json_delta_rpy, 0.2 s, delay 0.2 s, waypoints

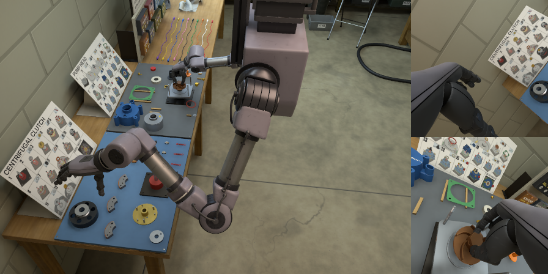R 419 -550 103, 0 1 -100, 90 -43 0, 9, tips 14 30 124, 22 63 125, 5 45 63, -12 43 56, -28 41 51. L 522 386 388, 26 20 -94, -95 24 -21, 96, tips 15 12 123, 26 -105 124, 5 -106 125, -16 -106 122, -40 -102 103. Base. Camera 83 973 1213, 9 -71 -70, -99 -13 0

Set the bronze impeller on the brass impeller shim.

{"right": {"position": {"x": -1.1, "y": 1.5, "z": 0.0}, "rotation": {"roll": -0.2, "pitch": -0.5, "yaw": -42.7}, "grip": 0.00, "thumb": {"thumb_x": 4.9, "thumb_y": 20.4, "thumb_z": -7.1}, "index": {"index_x": -2.0, "index_y": -20.2, "index_z": -8.0}, "middle": {"middle_x": 0.0, "middle_y": -0.4, "middle_z": 0.0}, "ring": {"ring_x": 0.2, "ring_y": -0.6, "ring_z": 0.3}, "little": {"little_x": 0.4, "little_y": -0.8, "little_z": -0.1}}, "left": {"position": {"x": -0.3, "y": 0.7, "z": 0.3}, "rotation": {"roll": -0.3, "pitch": 0.2, "yaw": -0.2}}, "base": {"forward": -0.3, "left": 0.0, "turn_left": 0.0}}
